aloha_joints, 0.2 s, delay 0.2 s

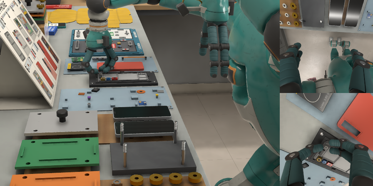R joints 108 74 -68 101 95 -91 -162, 533 -235 7, 0 0 -100, -82 -58 0, 13, tips 0 -16 129, 12 14 130, -12 14 131. L joints 134 93 -52 135 -44 106 -8, 293 228 200, 0 0 -100, 0 -100 0, 126, tips 0 75 145, 12 -74 147, -12 -74 147. Torso joints 338. Base. Camera 561 1205 526, -10 -92 -38, -99 11 1
[2.332, 1.630, -0.909, 2.348, -0.764, 1.856, -0.139, 1.00, 0.000, 0.075, 0.145, 0.012, -0.074, 0.147, -0.012, -0.074, 0.147, 1.878, 1.284, -1.190, 1.770, 1.665, -1.589, -2.830, 0.10, 0.000, -0.016, 0.129, 0.012, 0.014, 0.130, -0.012, 0.014, 0.131, 0.338, 0.000, 0.000, 0.000]

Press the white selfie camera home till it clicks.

[2.332, 1.630, -0.910, 2.349, -0.765, 1.855, -0.138, 1.00, 0.000, 0.075, 0.145, 0.012, -0.074, 0.147, -0.012, -0.074, 0.147, 1.923, 1.259, -1.232, 1.740, 1.713, -1.644, -2.613, 0.10, 0.000, -0.015, 0.129, 0.012, 0.014, 0.131, -0.012, 0.015, 0.130, 0.338, 0.000, 0.000, 0.000]
